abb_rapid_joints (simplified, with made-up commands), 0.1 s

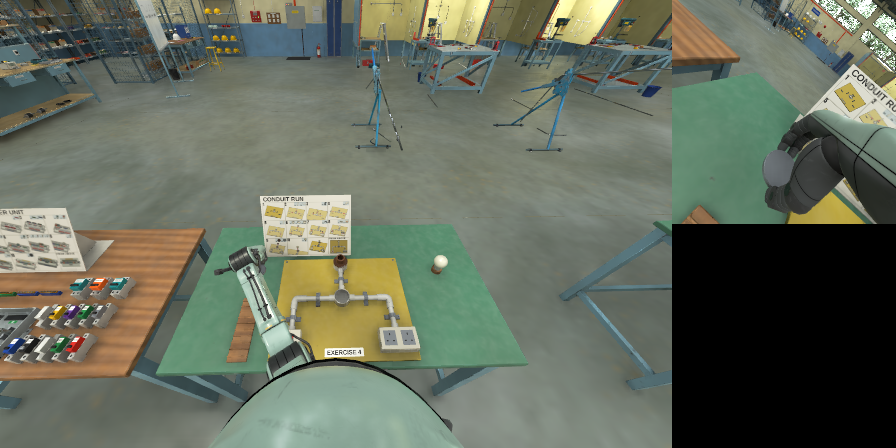R joints -33 23 81 -14 -70 23, 648 333 84, 1 1 -100, 98 18 1, 57, tips 19 17 149, 31 93 150, 8 94 149, -13 51 67. Torso joints 780. Base. Head 0 45. Camera 112 1 891, 71 0 -71, 0 -100 0
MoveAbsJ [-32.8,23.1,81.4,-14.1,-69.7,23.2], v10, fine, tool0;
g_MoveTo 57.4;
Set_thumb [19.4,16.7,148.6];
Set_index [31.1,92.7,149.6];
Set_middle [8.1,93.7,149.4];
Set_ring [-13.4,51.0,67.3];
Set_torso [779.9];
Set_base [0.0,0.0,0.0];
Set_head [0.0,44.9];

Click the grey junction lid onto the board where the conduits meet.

MoveAbsJ [-30.7,19.2,89.4,-16.9,-75.5,27.7], v400, fine, tool0;
g_MoveTo 42.5;
Set_thumb [20.7,40.5,144.6];
Set_index [29.7,80.2,147.7];
Set_middle [8.0,81.1,146.4];
Set_ring [-13.4,51.2,66.9];
Set_base [-0.1,0.0,0.0];
